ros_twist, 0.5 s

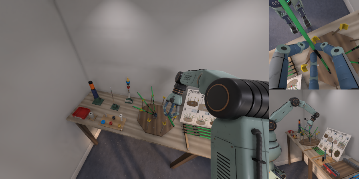R 431 92 217, -54 17 -82, 72 59 -35, 19, tips 0 -21 146, 9 5 146, -19 9 147. Base. Camera 54 230 740, 72 18 -67, 24 -97 0

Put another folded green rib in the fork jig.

twist: {linear: {x: 0.010, y: 0.174, z: -0.085}, angular: {x: -0.33, y: 0.41, z: -0.54}}
gripper: {position: 0.004}
thumb: {thumb_x: 0.000, thumb_y: 0.000, thumb_z: 0.000}
index: {index_x: 0.000, index_y: 0.000, index_z: 0.000}
middle: {middle_x: 0.000, middle_y: 0.000, middle_z: 0.000}
cmd_vel: {linear: {x: 0.000, y: 0.000}, angular: {z: 0.000}}
